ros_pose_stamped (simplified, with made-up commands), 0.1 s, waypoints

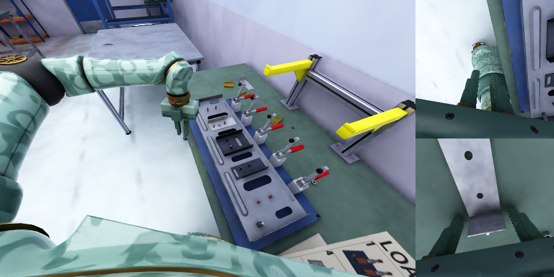R 73 -665 16, -2 18 -98, -99 -12 0, 72. L 445 161 204, -18 -1 -98, 0 -100 0, 18. Base. Head 10 52. Camera 131 13 591, 61 11 -79, 17 -98 0
right_pose: {position: {x: 0.0734, y: -0.6652, z: 0.0163}, orientation: {x: -0.744, y: 0.661, z: 0.068, w: 0.060}}
right_gripper: {position: 0.0718}
left_pose: {position: {x: 0.4452, y: 0.1608, z: 0.2037}, orientation: {x: 0.996, y: 0.002, z: -0.089, w: 0.003}}
left_gripper: {position: 0.0184}
base: {forward: 0.0000, left: 0.0000, turn_left: 0.000}
head: {pan: 0.175, tilt: 0.907}

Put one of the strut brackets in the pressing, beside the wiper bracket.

right_pose: {position: {x: 0.0731, y: -0.6653, z: 0.0171}, orientation: {x: -0.745, y: 0.661, z: 0.069, w: 0.060}}
right_gripper: {position: 0.0246}
left_pose: {position: {x: 0.4452, y: 0.1609, z: 0.2037}, orientation: {x: 0.996, y: 0.002, z: -0.092, w: 0.000}}
base: {forward: 0.0000, left: -0.0004, turn_left: 0.001}
head: {pan: 0.175, tilt: 0.901}
